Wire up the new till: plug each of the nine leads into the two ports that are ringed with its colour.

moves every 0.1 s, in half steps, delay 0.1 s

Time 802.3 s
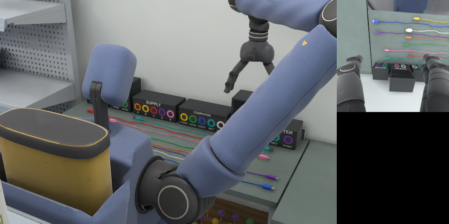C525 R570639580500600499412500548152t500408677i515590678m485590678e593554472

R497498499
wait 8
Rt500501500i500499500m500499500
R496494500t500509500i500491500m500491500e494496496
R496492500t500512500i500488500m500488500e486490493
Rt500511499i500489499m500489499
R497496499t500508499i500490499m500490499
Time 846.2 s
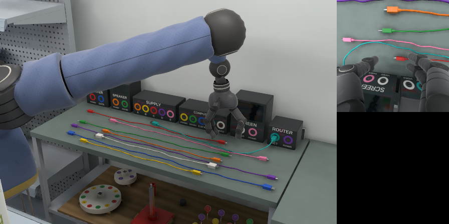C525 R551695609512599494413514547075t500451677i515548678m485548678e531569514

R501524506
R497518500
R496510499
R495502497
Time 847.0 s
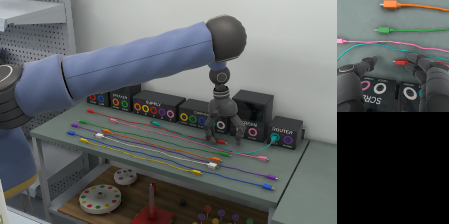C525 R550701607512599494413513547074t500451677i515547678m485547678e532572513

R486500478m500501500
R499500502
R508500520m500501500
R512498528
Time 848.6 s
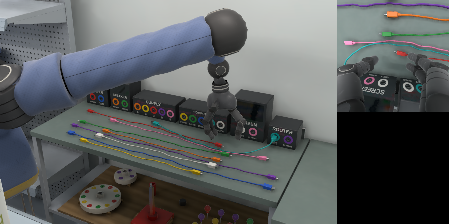C525 R550694606512599493413514547075t500451677i515548678m485548678e531568511

R457438526
R438454537e486478537
R421474550e479468558
R409490556e472462571
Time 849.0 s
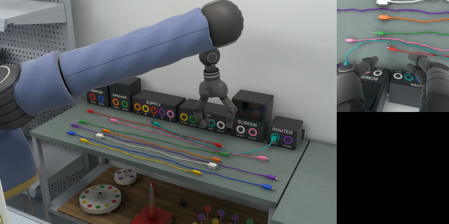C525 R540683613513599494413514547075t500451677i515548678m485548678e529563514

R406496558e475478575
R404498557e478494570
R407500557e479502568
R407504557e477506572
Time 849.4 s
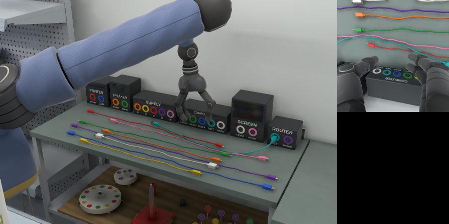C525 R521683625513599493413515547075t500451677i515548678m485548678e523557529

R411514555e477516574
R412528553e479524573
R424540547e480530567
R439540538
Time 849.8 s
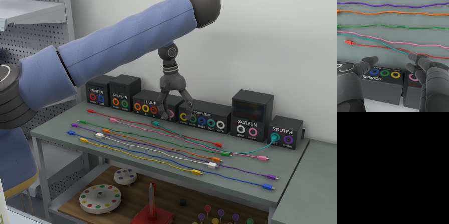C525 R503688637513599493413514547075t500451677i515548678m485548678e518558544

R465526519
hold
R497498498
hold
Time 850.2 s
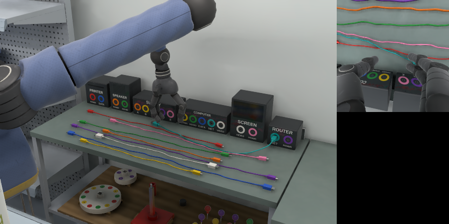C525 R497692640513599493413514547075t500451677i515548678m485548678e516562552

hold
hold
R499498502
R499498502
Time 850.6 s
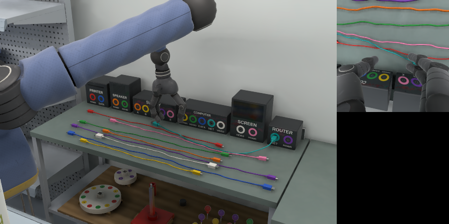C525 R497693640512599494413514547075t500451677i515548678m485548678e516562552

hold
hold
R499512504
R499528509
R500534510
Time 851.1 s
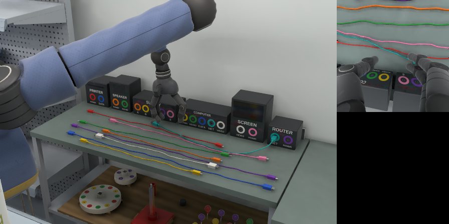C525 R497694641512599494413514547075t500451677i515548678m485548678e516563552

R501528506
R499522502
R498518499
R498510499
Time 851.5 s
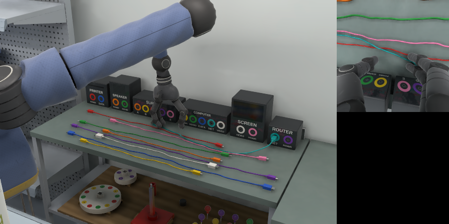C525 R497701642512599493413514547075t500451677i515548678m485548678e516567555

R498506496
R488506479e502500497
R477506460
R472504446
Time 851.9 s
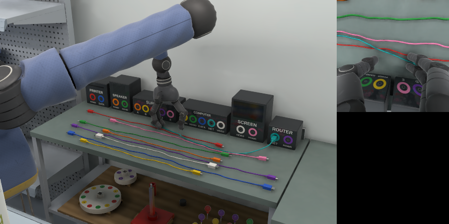C525 R497701641511599494413513547074t500451677i515547677m485548678e517568554

R470506445i500503502
R471506448
R473506452i500504502
R484506474i500505502e500500500
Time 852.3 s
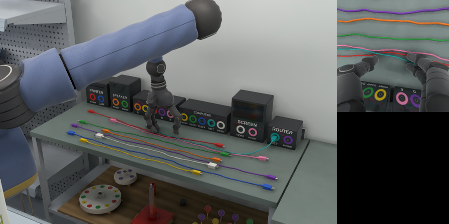C525 R491701631511599495413513548073t500451677i515545677m485548678e520567547

R497506498i500506502
R507506517
R513504526i500507502
R509494518
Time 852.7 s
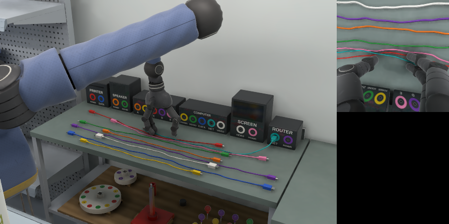C525 R490701630511599494413512547074t500451677i515546678m485548678e520567547

R503482507i500507501
R497470500
R496460499i500501499
R496468499i500497499
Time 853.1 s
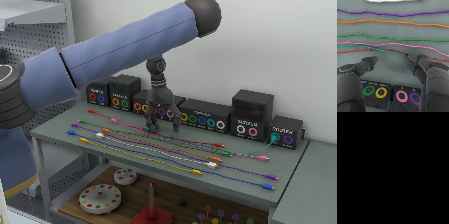C525 R492698632512599494413513547077t500451677i515552679m485548678e519565547

Ri500496499
hold
hold
R489482509500490503500t500504496i500496498m500496496
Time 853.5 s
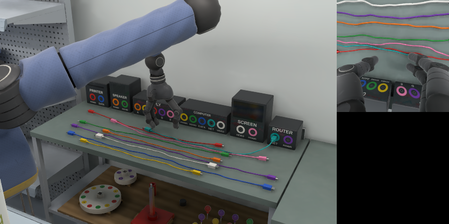C525 R492695632512599494413514547075t500451677i515549678m485548678e519563547

R480468515500478503500t500509489i500488485m500488484e492478501
R477470516502470504500t500512484i500487482m500488483
R479484512502466504500t500512487i500489487m500490488
R486492510500464503500i500490495m500490496
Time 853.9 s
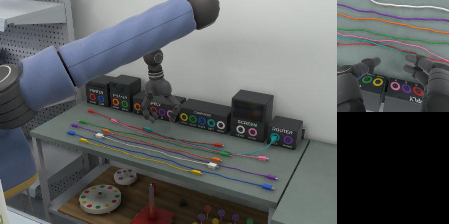C525 R489690635511599496407512535053t500460666i515536665m485536664e517559547

R487494508500464503500t500504497i500490499m500490499
R487496508500464503500t500503499i500494500m500494500
R487496508500464503500t500504500i500496500m500497500e500494497
R487496508500464503500t500506501
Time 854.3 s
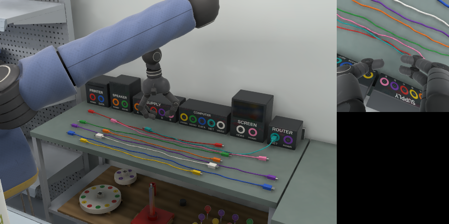C525 R487690637509600499401509509034t500468658i515526660m485525660e517558547

R487496508499464504500t500504499i500499499m500499499
R488498506499464504500t500506498i500496498m500496498
R489498509500464503500t500500499i500498499m500498499
R487500508500464503500t500503499i500496499m500496499
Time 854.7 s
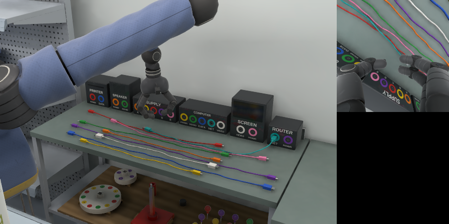C525 R484689638506600501402506483026t500475658i515523659m485523659e517557547

R486502510500464503500t500499501i500502501m500502501e495498507
R486504510498466503500m500502501
R485504511498466503500
R484510513498464503500
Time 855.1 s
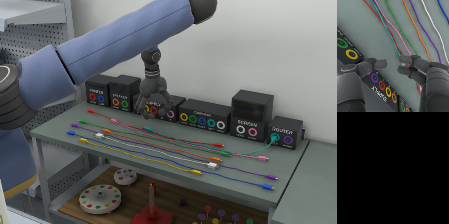C525 R482690640503600502410504458025t500475658i515523660m485523660e515556548

R481518513499464502500
R476532517499466502500
R475540519499470502500
R481528513499482502500
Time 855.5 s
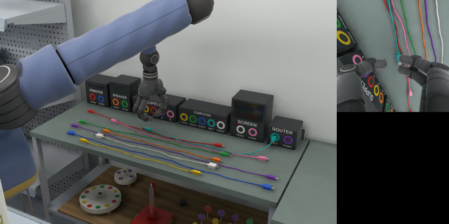C525 R478695644501600501423501436026t500475658i515524660m485523660e513558553

R491508506
hold
hold
hold
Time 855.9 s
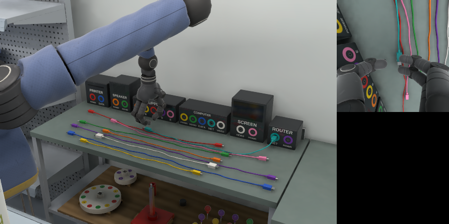C525 R476699645500600500429500430026t500475658i515524660m485523660e513560556

R497508491500490500500
R496518478500480500500e505502493
R496522475500478500500
R496522478500480500500
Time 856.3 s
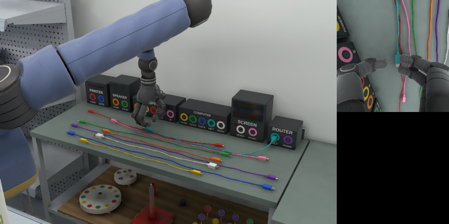C525 R476701643500600500434500425026t500475658i515524660m485523660e513560556

R496522488500488500500
R498520496
R498520499
R497520498
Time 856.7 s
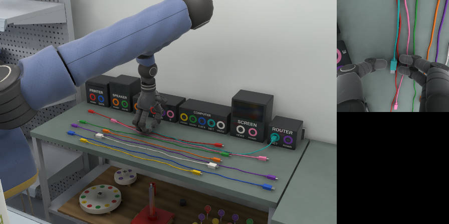C525 R476706640500600500441500419026t500475658i515524660m485523660e514562555

hold
R497504500
Rt500500501m500501501
hold
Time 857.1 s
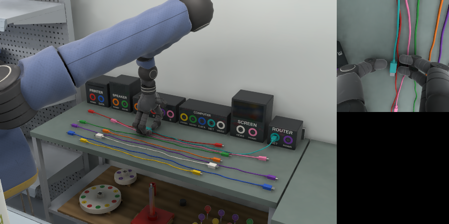C525 R476708640500600500441500419026t500475658i515523659m485523659e514564556

Ri500501502
R497498500
R497494500m500501502
R498494499m500501501
Ri500501501
hold
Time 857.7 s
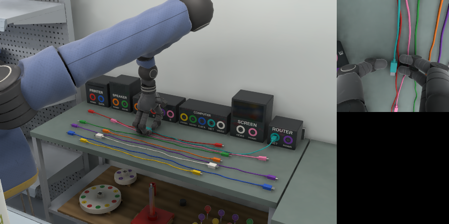C525 R476707640500600500441500419027t500475659i515524661m485524661e514563556

Rm500500499
Rt500505500i500495500m500495500
Ri500494499
Rt500504500i500494499m500495500
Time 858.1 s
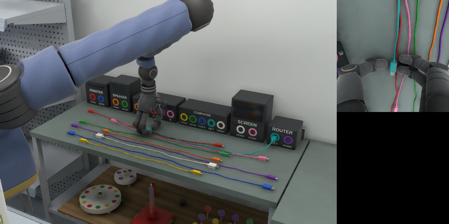C525 R476707640500600500441500419022t500477659i515522661m485522661e514563555

Rt500503499i500494499m500494499
Rt500503500i500495500m500494500
Rt500503500i500495500m500495500
Rt500498500i500495500m500495500
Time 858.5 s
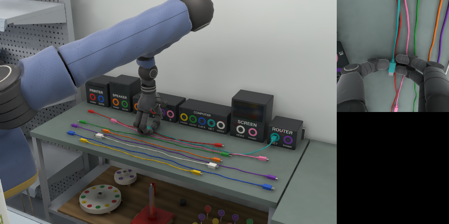C525 R476707640500600500441500419012t500481659i515516660m485516661e514563555

Ri500494499m500494499
R497498500i500494499m500499499
Ri500494499
Ri500494499
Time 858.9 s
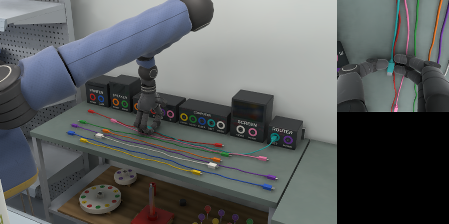C525 R476707640500600500441500419012t500478659i515511661m485514661e514563555

Ri500494499
Ri500494499
Rt500506498i500496497m500496498
Rt500516493i500489493m500488494
